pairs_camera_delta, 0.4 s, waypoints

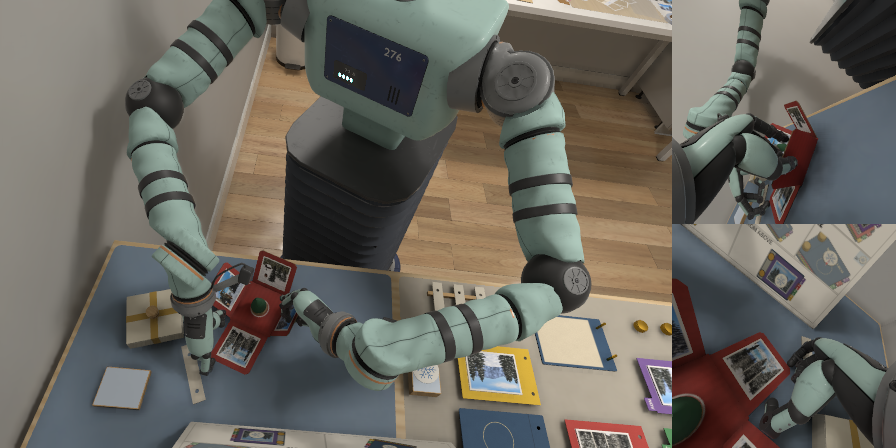R -206 208 716, 6 39 92, -13 92 -38, 33, tips 13 8 92, 12 71 92, 5 36 62. L -71 158 704, -44 38 81, 60 80 -5, 11, tips 13 -35 103, 18 -75 108, 2 -41 105. Base. Camera 1528, 13 -59 -80

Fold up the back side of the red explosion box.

R: position x=+0 y=+0 z=-4 rotation rx=+0.3 ry=-0.1 rz=+0.2 grip=+2 thumb thumb_x=+0 thumb_y=+1 thumb_z=+0 index index_x=-1 index_y=+4 index_z=+2 middle middle_x=+0 middle_y=+0 middle_z=+0 | L: position x=+0 y=-1 z=+1 rotation rx=-1.8 ry=-0.7 rz=+0.2 grip=-11 thumb thumb_x=+0 thumb_y=-7 thumb_z=-3 index index_x=+0 index_y=-1 index_z=+0 middle middle_x=+2 middle_y=+6 middle_z=-3 | base forward=+0 left=+0 turn_left=+0.0
